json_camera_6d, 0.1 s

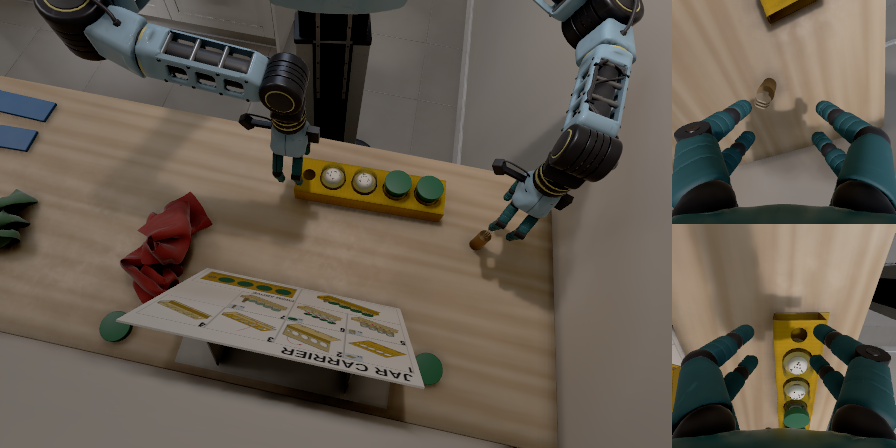R -86 -126 766, -4 38 92, 17 -91 38, 57, tips 18 -37 131, 19 36 131, -19 36 131, -19 -37 131. L 346 -17 738, -5 38 92, 53 -77 35, 62, tips 19 39 131, 19 -40 131, -19 -40 131, -19 39 131. Base. Camera 1648, 4 -39 -92
{"right": {"position": [-0.086, -0.126, 0.766], "rotation": [-0.985, -0.170, 0.028, 0.167, -0.908, 0.384], "gripper": 0.057, "thumb": [0.018, -0.037, 0.131], "index": [0.019, 0.036, 0.131], "middle": [-0.019, 0.036, 0.131], "ring": [-0.019, -0.037, 0.131]}, "left": {"position": [0.346, -0.017, 0.738], "rotation": [-0.846, -0.507, 0.165, 0.531, -0.772, 0.349], "gripper": 0.062, "thumb": [0.019, 0.039, 0.131], "index": [0.019, -0.040, 0.131], "middle": [-0.019, -0.040, 0.131], "ring": [-0.019, 0.039, 0.131]}, "base": [0.000, 0.000, 0.000]}

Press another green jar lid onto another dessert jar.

{"right": {"position": [-0.086, -0.126, 0.766], "rotation": [-0.985, -0.170, 0.027, 0.167, -0.908, 0.384], "gripper": 0.057, "thumb": [0.018, -0.037, 0.132], "index": [0.019, 0.037, 0.131], "middle": [-0.019, 0.036, 0.132], "ring": [-0.019, -0.037, 0.131]}, "left": {"position": [0.399, 0.008, 0.729], "rotation": [-0.791, -0.576, 0.204, 0.610, -0.722, 0.327], "gripper": 0.062, "thumb": [0.019, 0.039, 0.131], "index": [0.019, -0.039, 0.131], "middle": [-0.019, -0.040, 0.131], "ring": [-0.019, 0.039, 0.131]}, "base": [0.000, 0.000, 0.000]}
